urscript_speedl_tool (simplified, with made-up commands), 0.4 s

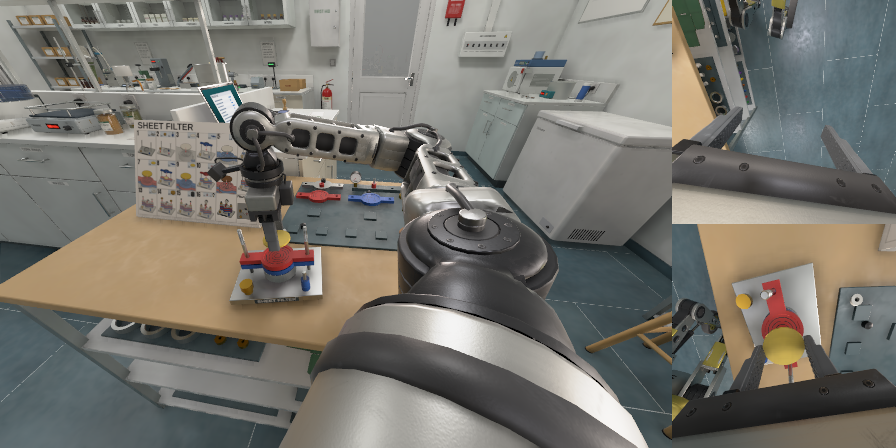R -123 289 359, 0 100 0, -9 0 100, 54. L -429 41 -113, 0 100 0, -47 0 -88, 110. Base. Head -62 36. Camera 1213, 0 59 81, 100 0 0

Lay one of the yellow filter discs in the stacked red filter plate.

right: speedl(in_tool([0.007, -0.004, 0.055, 0.00, 0.00, 0.01]), a=5)
right: rq_move(152)
left: speedl(in_tool([0.000, 0.000, 0.000, 0.00, 0.00, 0.00]), a=5)
left: rq_move(0)
set_base([0.000, 0.000, 0.000])
set_head([0.00, 0.00])
